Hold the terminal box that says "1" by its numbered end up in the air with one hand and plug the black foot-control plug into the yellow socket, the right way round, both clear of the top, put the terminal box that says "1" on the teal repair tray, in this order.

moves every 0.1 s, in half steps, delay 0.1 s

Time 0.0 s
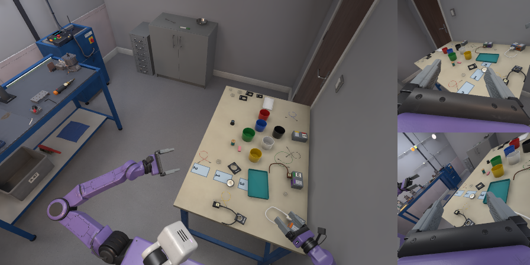C550 R603745333454517587585538537094e590775221 L477726395590517539529542414094e355736335

hold
B500500506
B500500520
R498500501 B500500539
L496500500 B500500555
R496498505 B500500562
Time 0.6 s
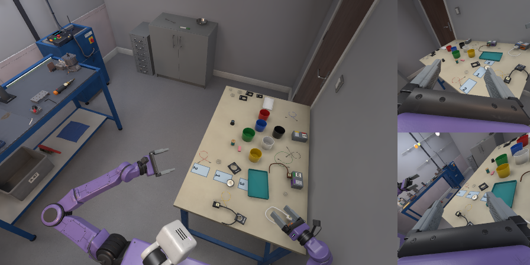C550 R598745342448517584582538543094e592775227 L468726395587518545535542416094e351736329

B500500561
B500500552
R502500499 B500500537
B500500517
R502500496 L503500501
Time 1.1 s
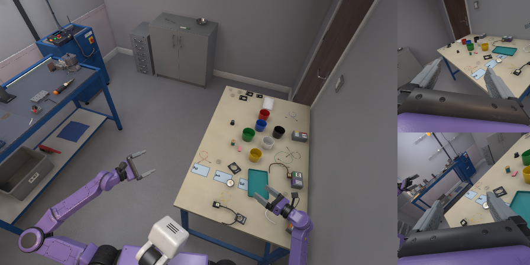C550 R581745364434517573573538557094e596775252 L443726392578517560550542424094e341737305

hold
L503500501
hold
R500500500
hold
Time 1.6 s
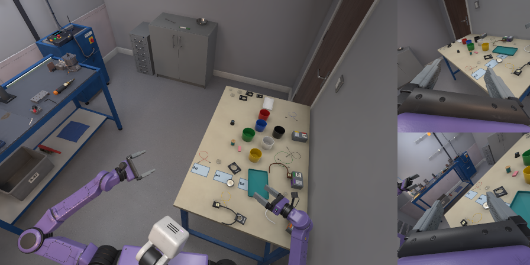C550 R581745363434517573573538557094e596775252 L444726392578517560549542424094e340736305

hold
R494504501500498496495 L499502505497496499500
R489512504498496492490 L498506513495492499500
R476524510497494483500 L497514525488484500500
R466538513494490475495 L495522538481478500500
